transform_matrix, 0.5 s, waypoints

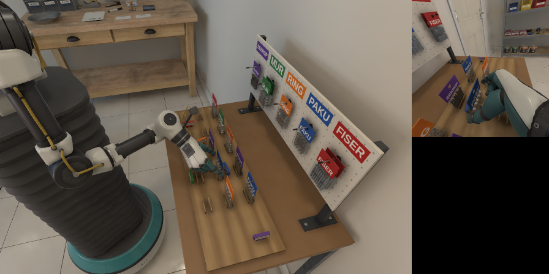R 362 -479 88, 60 -36 -71, -51 -86 0, 60, tips 15 -4 125, 15 98 126, 6 44 74, -10 41 66, -22 39 59. Base. Camera 0 -809 716, 48 51 -71, 72 -69 -1
matrix: 0.614 -0.508 0.604 0.362 -0.360 -0.861 -0.359 -0.479 0.703 0.003 -0.712 0.088; gripper: 0.060; thumb: 0.015 -0.004 0.125; index: 0.015 0.098 0.126; middle: 0.006 0.044 0.074; ring: -0.010 0.041 0.066; little: -0.022 0.039 0.059
base: 0.000 0.000 0.000

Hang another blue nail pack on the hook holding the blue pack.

matrix: 0.614 -0.507 0.605 0.368 -0.360 -0.862 -0.357 -0.481 0.703 0.001 -0.712 0.072; little: -0.021 0.039 0.058
